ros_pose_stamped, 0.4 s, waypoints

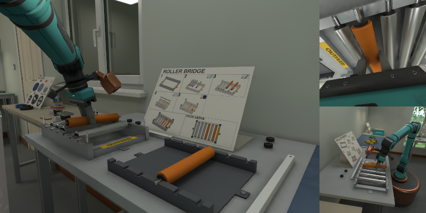R 592 320 75, 26 -9 -96, 33 94 0, 32. Camera 14 -207 248, 91 39 -16, 39 -92 -1
pose: {position: {x: 0.5921, y: 0.3196, z: 0.0751}, orientation: {x: 0.167, y: 0.977, z: -0.022, w: 0.135}}
gripper: {position: 0.0315}

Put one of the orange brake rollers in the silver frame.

pose: {position: {x: 0.5939, y: 0.3192, z: 0.0648}, orientation: {x: 0.166, y: 0.976, z: -0.025, w: 0.138}}
gripper: {position: 0.0004}
